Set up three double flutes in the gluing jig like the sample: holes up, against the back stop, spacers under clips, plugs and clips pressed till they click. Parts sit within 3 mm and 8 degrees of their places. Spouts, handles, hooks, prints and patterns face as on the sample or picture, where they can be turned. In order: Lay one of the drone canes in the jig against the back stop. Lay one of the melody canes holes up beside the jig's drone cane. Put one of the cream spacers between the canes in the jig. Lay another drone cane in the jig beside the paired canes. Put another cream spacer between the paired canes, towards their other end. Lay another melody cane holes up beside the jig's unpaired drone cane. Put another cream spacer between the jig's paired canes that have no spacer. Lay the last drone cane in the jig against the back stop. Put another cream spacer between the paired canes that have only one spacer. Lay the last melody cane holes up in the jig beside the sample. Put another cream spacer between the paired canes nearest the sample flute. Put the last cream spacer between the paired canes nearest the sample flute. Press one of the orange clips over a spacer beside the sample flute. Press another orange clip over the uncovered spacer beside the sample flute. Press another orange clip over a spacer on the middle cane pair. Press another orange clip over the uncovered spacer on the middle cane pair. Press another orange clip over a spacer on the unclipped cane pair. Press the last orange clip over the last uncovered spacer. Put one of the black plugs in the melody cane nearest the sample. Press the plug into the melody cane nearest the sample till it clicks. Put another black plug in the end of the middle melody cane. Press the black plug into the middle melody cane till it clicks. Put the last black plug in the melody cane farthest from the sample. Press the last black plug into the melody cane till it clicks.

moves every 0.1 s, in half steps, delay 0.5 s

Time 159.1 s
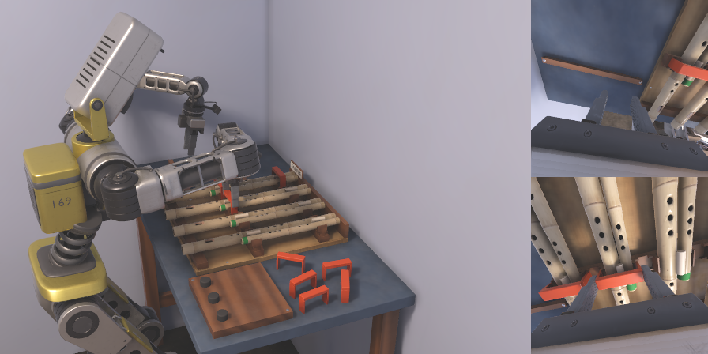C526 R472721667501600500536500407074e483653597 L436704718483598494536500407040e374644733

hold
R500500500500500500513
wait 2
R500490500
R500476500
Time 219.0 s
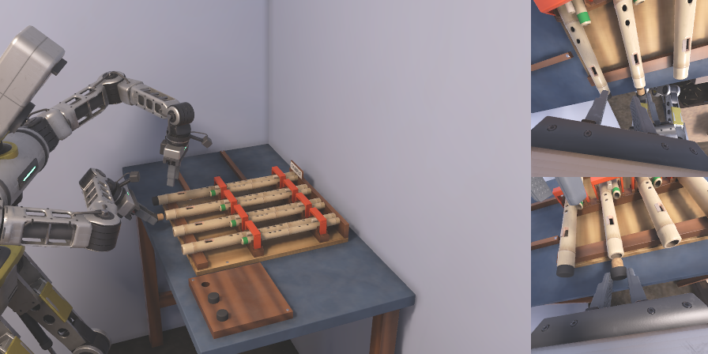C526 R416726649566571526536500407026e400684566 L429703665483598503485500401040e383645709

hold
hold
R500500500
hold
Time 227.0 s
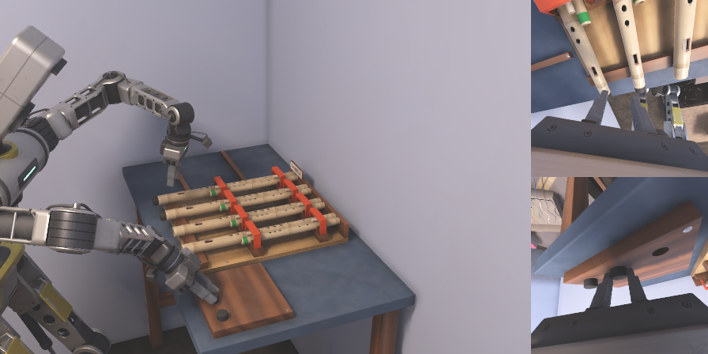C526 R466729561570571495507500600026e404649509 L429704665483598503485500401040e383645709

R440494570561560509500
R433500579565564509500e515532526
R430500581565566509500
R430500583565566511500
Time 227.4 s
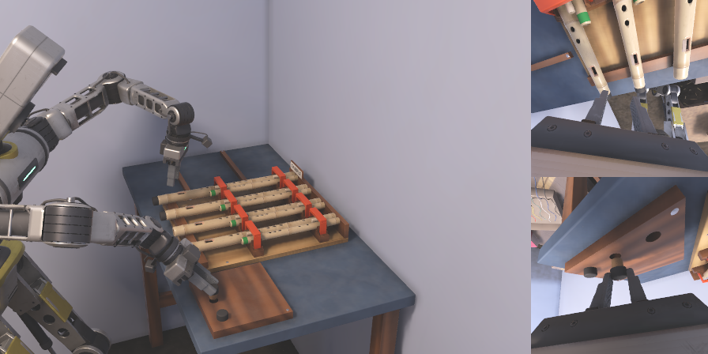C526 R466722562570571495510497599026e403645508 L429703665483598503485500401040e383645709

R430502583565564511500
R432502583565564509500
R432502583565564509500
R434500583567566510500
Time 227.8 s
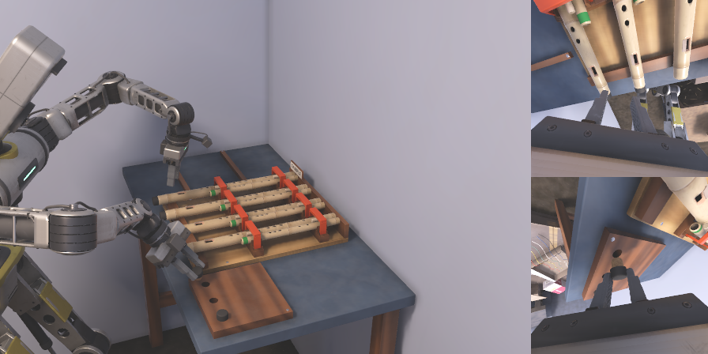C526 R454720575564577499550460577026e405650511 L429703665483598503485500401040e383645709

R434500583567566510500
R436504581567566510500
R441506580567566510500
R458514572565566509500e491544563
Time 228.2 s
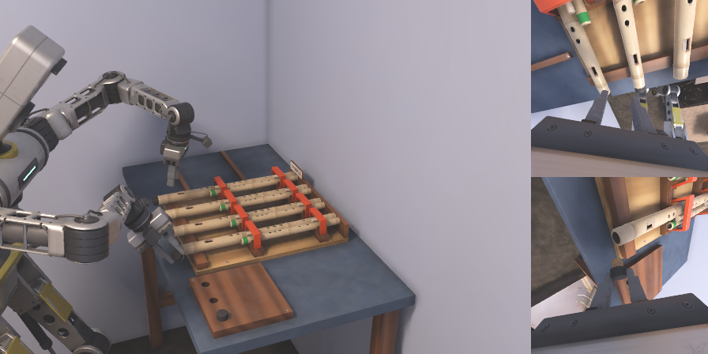C526 R441720591559580506576442528026e408661519 L429704665483598503485500401040e383645709

R482528556563564509500e498506550
R508532539553552508500e499500528
R526522523540538507500e497506510
R525512511526524505500e498504502
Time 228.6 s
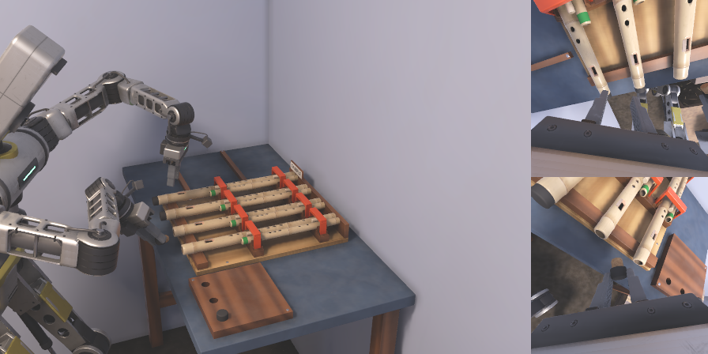C526 R426720609559579517577450461026e408677531 L429703665483598503485500401040e383645709

R512504503
hold
hold
hold
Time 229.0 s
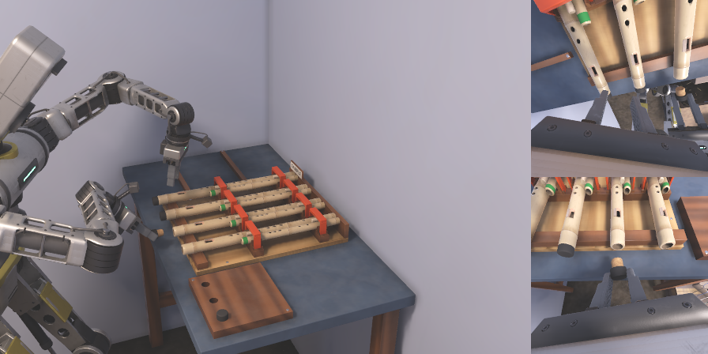C526 R420725624565572524546489412026e407682542 L429703665483598503485500401040e383645709

R510500503
R517500506
R517500506
R515498506
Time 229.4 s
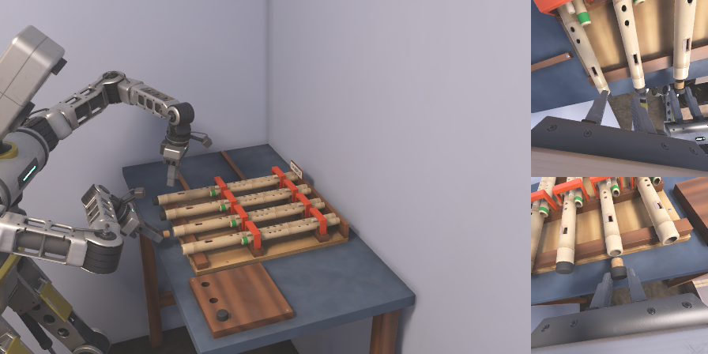C526 R423727625566571525536500407026e406683542 L429703665483598503485500401040e383645709

R517498508
R521500508
R523500507
hold
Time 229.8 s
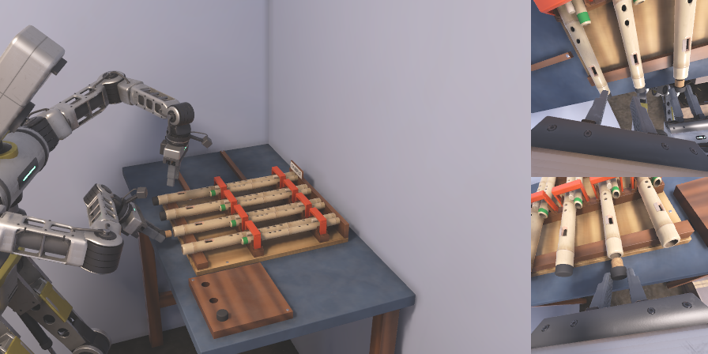C526 R425727626566571525536500407026e406682542 L429704665483598503485500401040e383645709

hold
hold
hold
hold
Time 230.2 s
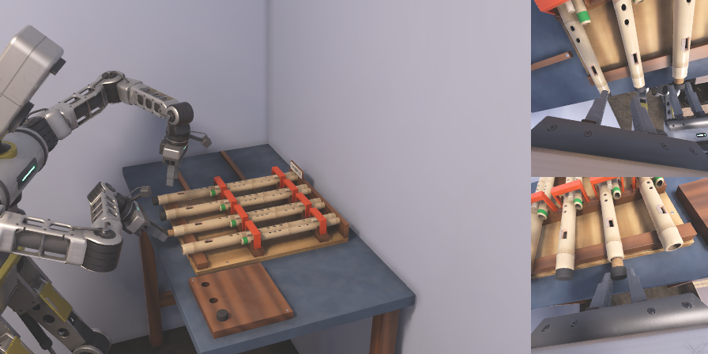C526 R426726627565572525536500407026e406682543 L429703665483598503485500401040e383645709

hold
hold
hold
hold
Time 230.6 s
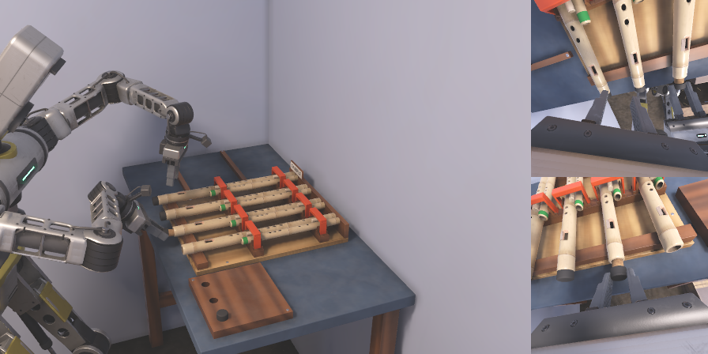C526 R427726627565572525536500407026e407682543 L429703665483598503485500401040e383645709

hold
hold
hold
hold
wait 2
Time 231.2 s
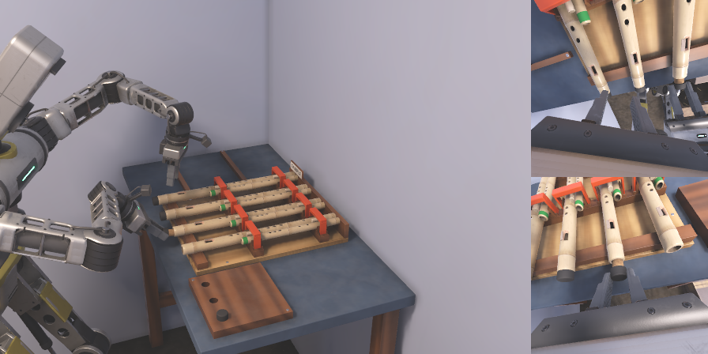C526 R427726627565572525536500407026e407682543 L429703665483598503485500401040e383645709

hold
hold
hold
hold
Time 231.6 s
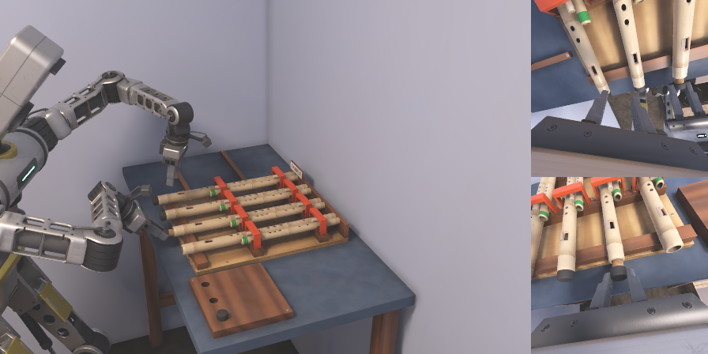C526 R427726627565572525536500407026e407682543 L429703665483598503485500401040e383645709

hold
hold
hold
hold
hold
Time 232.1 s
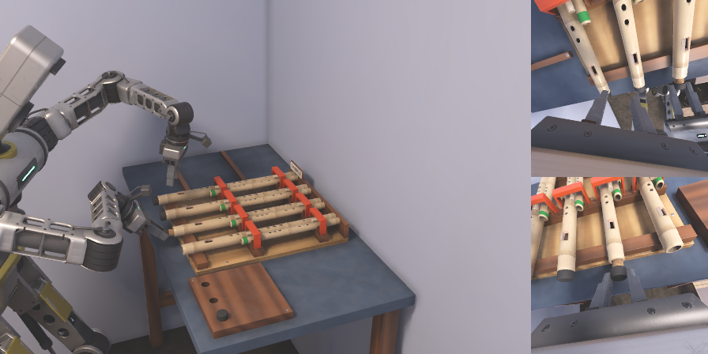C526 R427726627565572525536500407026e407682543 L429703665483598503485500401040e383645709

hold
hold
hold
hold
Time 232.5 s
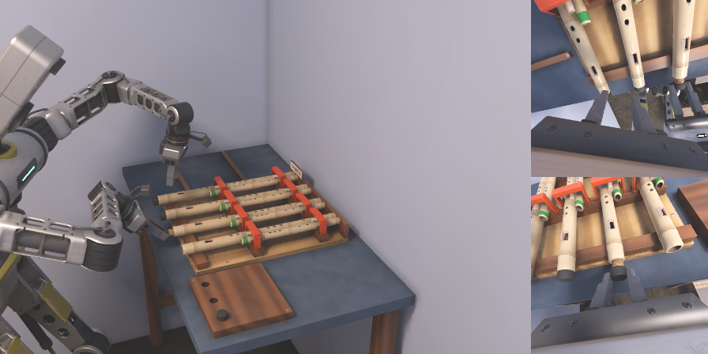C526 R427726627565572525536500407026e407682543 L429703665483598503485500401040e383645709

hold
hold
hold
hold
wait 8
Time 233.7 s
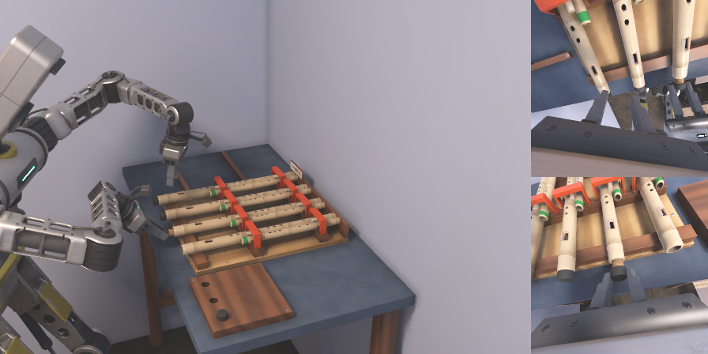C526 R427726627565572525536500407026e407682543 L429703665483598503485500401040e383645709

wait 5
R512504499
R502504496
R496502496500498498500
R491502495
R490500497
hold
hold
R500500500
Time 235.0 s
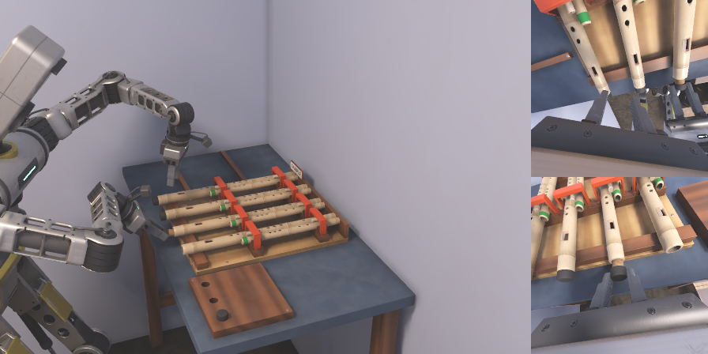C526 R427726627566571526536500407026e407682542 L429703665483598503485500401040e383645709

hold
hold
hold
hold
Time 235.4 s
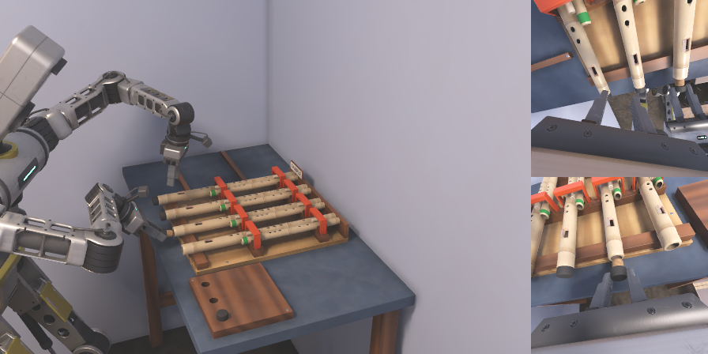C526 R425726626566571526537500407026e407682542 L429703665483598503485500401040e383645709

hold
hold
hold
hold
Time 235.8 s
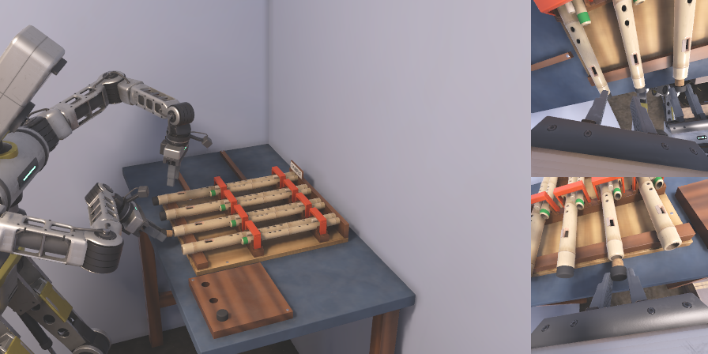C526 R425726626565571526537500407026e407682542 L429703665483598503485500401040e383645709

hold
hold
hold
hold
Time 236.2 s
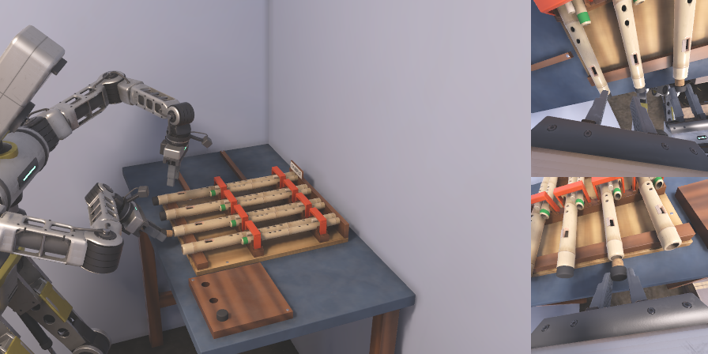C526 R425726626566571526537500407026e407682542 L429703665483598503485500401040e383645709

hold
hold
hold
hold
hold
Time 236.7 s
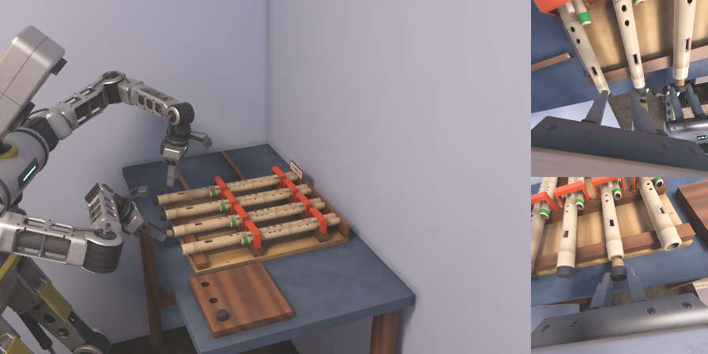C526 R425726626566571526537500407026e407682542 L429703665483598503485500401040e383645709

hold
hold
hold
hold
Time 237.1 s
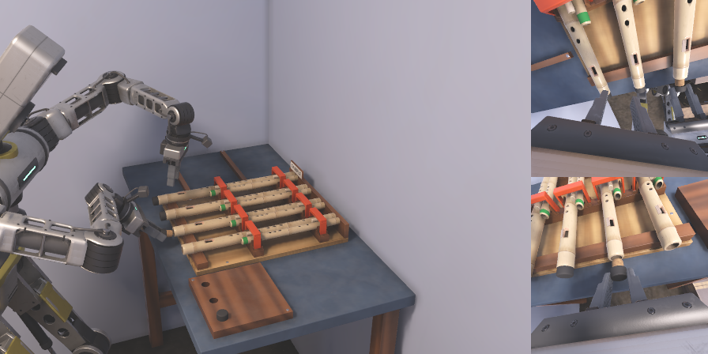C526 R425726626566571526537500407026e407682542 L429703665483598503485500401040e383645709

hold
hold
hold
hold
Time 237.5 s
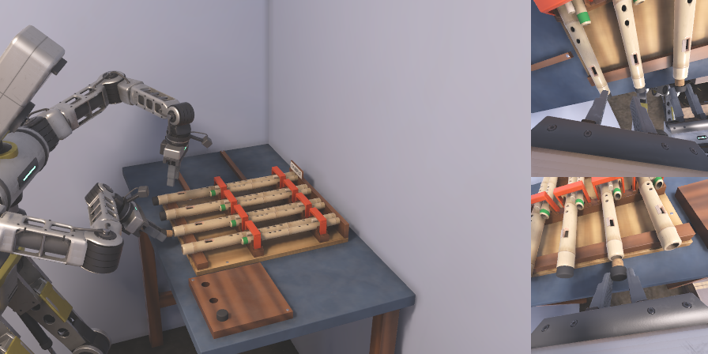C526 R425726626566571526537500407026e407682542 L429703665483598503485500401040e383645709

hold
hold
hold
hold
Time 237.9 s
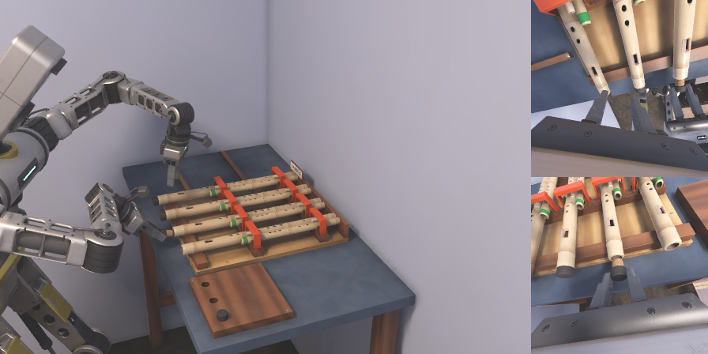C526 R425726626566571526537500407026e407682542 L429703665483598503485500401040e383645709

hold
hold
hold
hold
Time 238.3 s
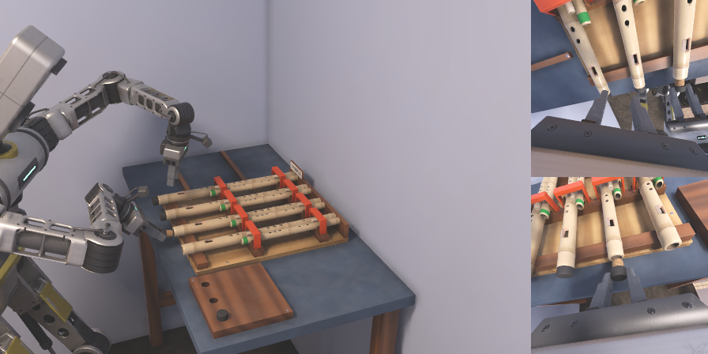C526 R425726626566571526537500407026e407682542 L429703665483598503485500401040e383645709

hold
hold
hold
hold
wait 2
